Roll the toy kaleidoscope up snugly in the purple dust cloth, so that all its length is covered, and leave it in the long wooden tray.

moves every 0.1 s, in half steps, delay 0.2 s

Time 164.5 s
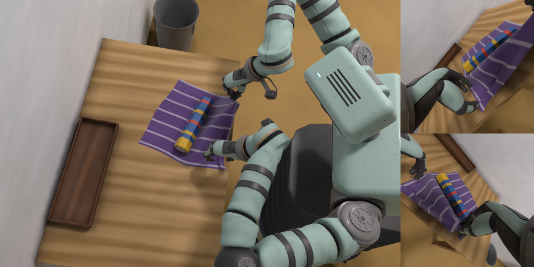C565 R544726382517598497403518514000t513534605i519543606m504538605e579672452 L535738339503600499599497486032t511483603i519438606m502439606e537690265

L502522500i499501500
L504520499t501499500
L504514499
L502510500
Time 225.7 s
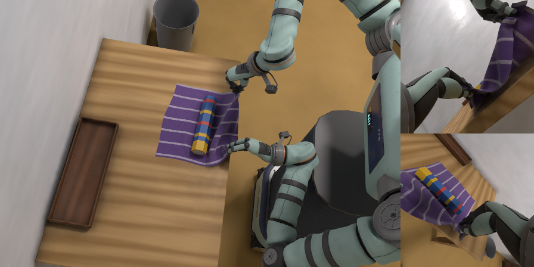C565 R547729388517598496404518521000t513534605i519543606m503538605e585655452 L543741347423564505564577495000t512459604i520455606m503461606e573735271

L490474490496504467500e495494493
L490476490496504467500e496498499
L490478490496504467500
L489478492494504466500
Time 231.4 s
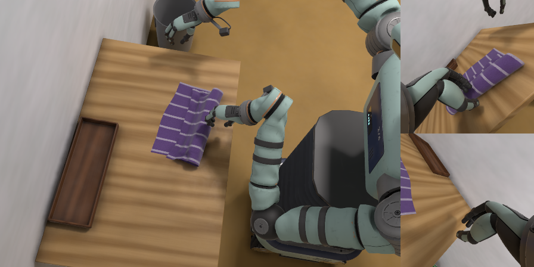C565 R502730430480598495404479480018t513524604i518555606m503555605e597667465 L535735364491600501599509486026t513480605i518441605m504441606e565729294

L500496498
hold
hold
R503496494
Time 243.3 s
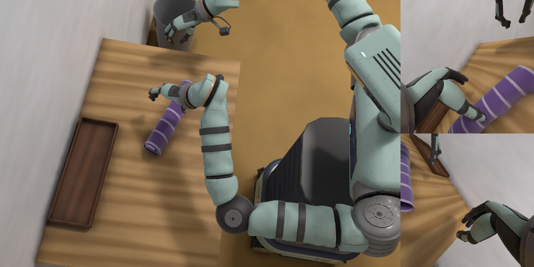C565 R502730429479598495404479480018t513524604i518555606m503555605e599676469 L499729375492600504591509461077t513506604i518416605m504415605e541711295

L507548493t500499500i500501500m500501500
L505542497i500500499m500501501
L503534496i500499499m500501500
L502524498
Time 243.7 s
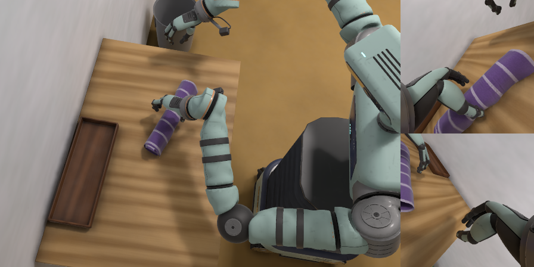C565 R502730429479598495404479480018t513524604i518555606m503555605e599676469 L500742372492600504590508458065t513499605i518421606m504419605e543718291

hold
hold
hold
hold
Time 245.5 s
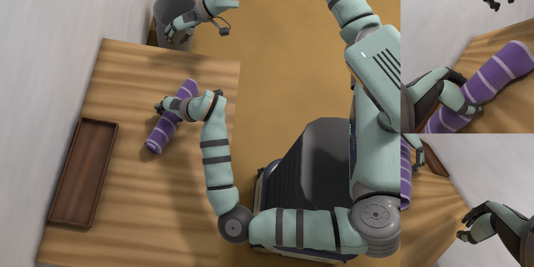C565 R502731429479598495404479480018t513524604i518555606m504555605e599676469 L500741372492600504590508458039t513490604i518439605m504438605e543720291

L465456469500496502500
L444478453501490504500
L429492442501488504500
L420498436501488504500
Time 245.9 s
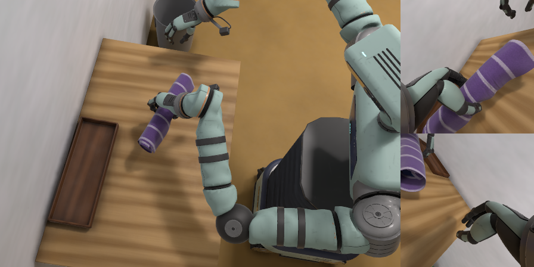C565 R502730429479598495404479480018t513524604i518555606m503555605e599676469 L494731368491600504591509460038t513490604i518439605m504438605e541714290

L420500436501488504500
L421498435501488506500
L419498434501488506500e496482487
L418498436501488506500
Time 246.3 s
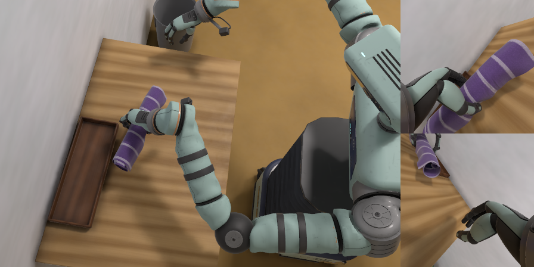C565 R502731429479598495404479480018t513524604i518555606m504555605e599676469 L476731354488599503594512469038t513490604i518439605m504438605e541712284

L420496436503488507500
L420498436503488507500
L426498440501488506500
L435498445501488506500
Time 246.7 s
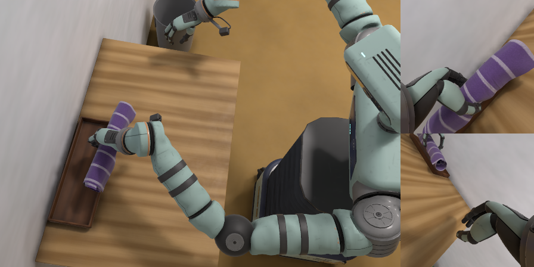C565 R502731429479598495404479480018t513524604i518555606m503555605e599676469 L457732340484599504596516478038t513490604i518439605m504438605e540708283

L452496461501492504500
L472496477499496504500
L490496488
hold
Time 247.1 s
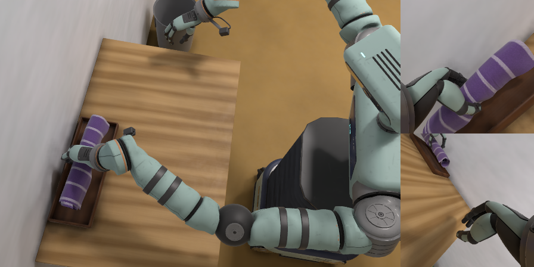C565 R502731429479598495404479480018t513524604i518555606m503555605e599676469 L444732330482598503597519484038t513490604i518439605m504438605e539703287

hold
hold
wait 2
L506494499
hold
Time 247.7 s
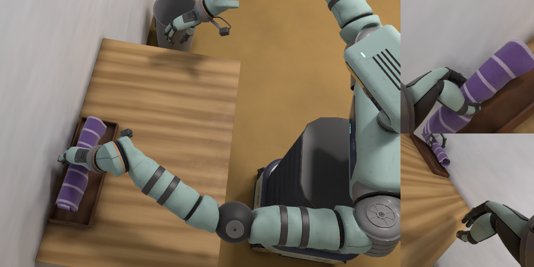C565 R502731429479598495404479480018t513524604i518555606m503555605e599676469 L442732329481598503597520485038t513490604i518439605m504438605e539702289

hold
L507496497
Lm500506499
Lt500486499
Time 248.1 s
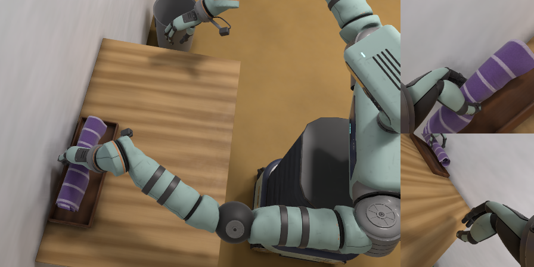C565 R502731429479598495404479480018t513524604i518555606m503555605e599676469 L443732329481598503597520485038t513489604i518440605m504438605e539702289

hold
Li499509498
hold
hold
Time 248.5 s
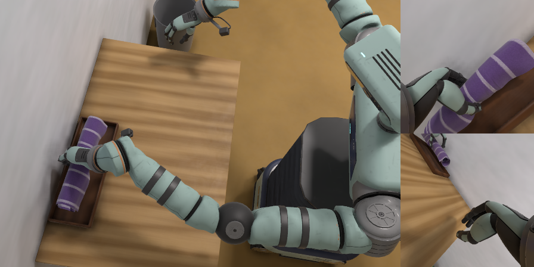C565 R502731429479598495404479480018t513524604i518555606m503555605e599676469 L443732329481598503597520485038t513489604i518440605m504438606e539702288

L504510499
L502532500500504498500
L502540500500506498500
L502536498502504500500
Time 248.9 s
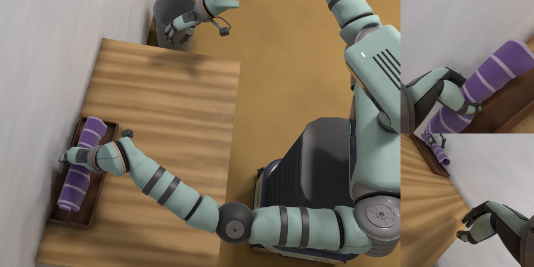C565 R502730429479598495404479480018t513524604i518555606m504555605e599676469 L443733329481598503597520485037t513489605i517440605m504439606e539703289

L504530499
L506522499
L507512497
hold
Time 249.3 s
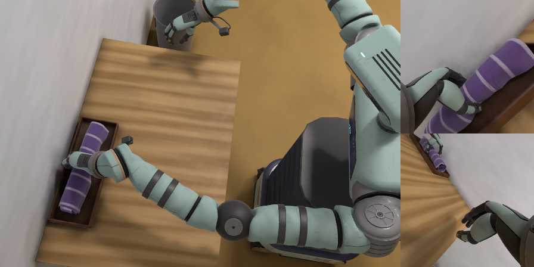C565 R502731429479598495404479480018t513524604i518555606m503555605e599676469 L442743330481598504597519482037t513489605i517440605m504439606e540706290

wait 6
L507496497
L507498497t500493500i500501500m500499500
L505496497t500502500i500491501m500491500
Lt500507500i501486500m500487500
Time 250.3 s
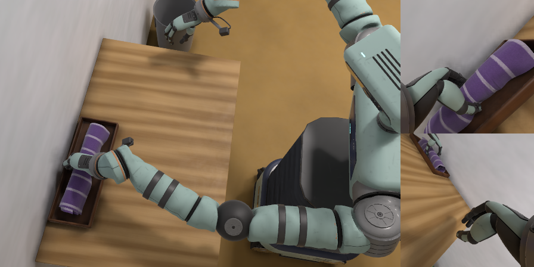C565 R502731429479598495404479480018t513524604i518555606m503555605e599676469 L442744330481598504596519482037t513489605i517440605m504439606e540707290

L507494497t500508500i501486500m500488500
L507494497i500492499
L507494497i500497500m500498500
L506490499
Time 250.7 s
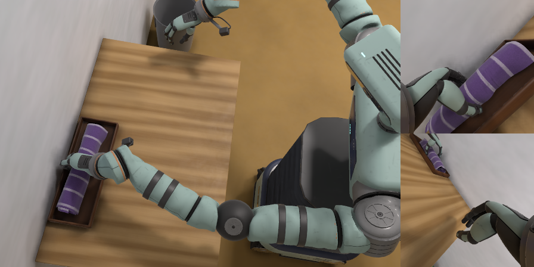C565 R502731429479598495404479480018t513524604i518555606m503555605e599676469 L442744330481598504596519482054t513494605i518427606m504427606e540707290

L507472497499502496500i500501500
L509454496499502494500
L515440495499500494500
L524434492498500491500
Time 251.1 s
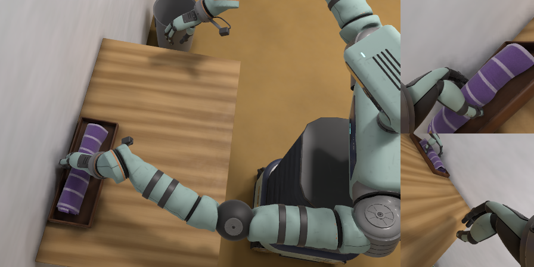C565 R502731429479598495404479480018t513524604i518555606m503555605e599676469 L442742330483598504597518481060t513497605i518424606m504425606e539705291

L542440481498502491500t500499500
L560448470499500494500e503506429
L574456463499500494500e507510418
L583460458499500492500
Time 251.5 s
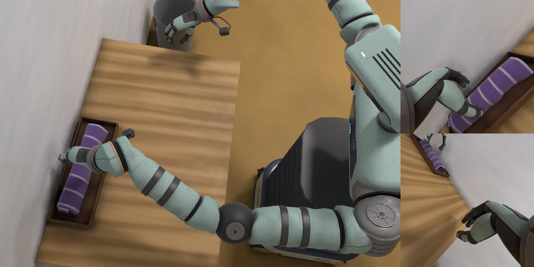C565 R502731430479598495404479480018t513524604i518555606m503555605e599676469 L447729328488599502597512480059t513497605i518425605m504425606e539702286

L583464460499500492500
L576464465499500494500
L558472472499500494500
L538480481
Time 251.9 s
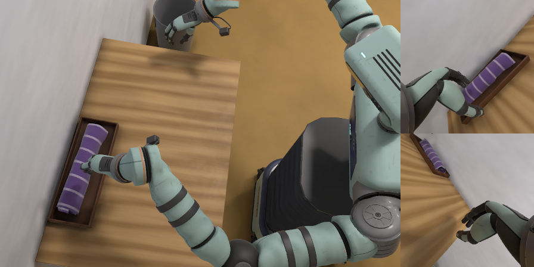C565 R502730429479598495404479480018t513524604i518555606m503555605e599676469 L464720320492600501598508481059t513496605i518425605m504425606e542704267

L520490489
hold
hold
hold
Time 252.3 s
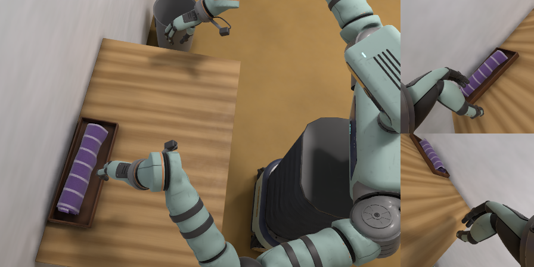C565 R502730429479598495404479480018t513524604i518555606m503555605e599676469 L473716316494600501598506481059t513496605i518425605m504425606e544703259

hold
hold
R502496498 L502496500
L500498500
L500498500
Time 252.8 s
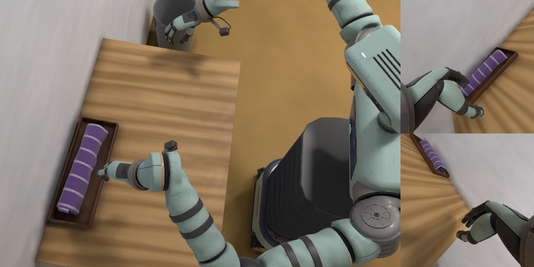C565 R502730429479598495404479480018t513524604i518555606m503555605e599676469 L473716315495600501598505481059t513496605i518425605m504425606e544703259

hold
hold
hold
hold
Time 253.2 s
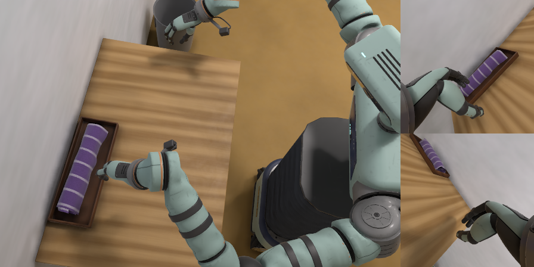C565 R502730429479598495404479480018t513524604i518555606m503555605e599676469 L472717316495600501598505481059t513496605i518425605m504425606e544703260

hold
hold
hold
hold
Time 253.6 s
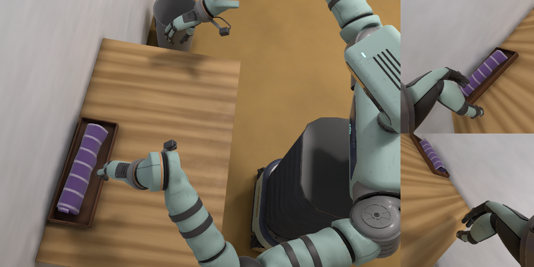C565 R502730429479598495404479480018t513524604i518555606m503555605e599676469 L472717316495600501598505481059t513496605i518425605m504425606e544703260

hold
hold
hold
hold
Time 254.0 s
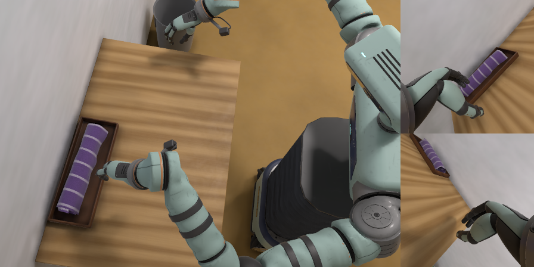C565 R502730429479598495404479480018t513524604i518555606m503555605e599676469 L472717316495600501598505481059t513496605i518425605m504425606e544703260

done
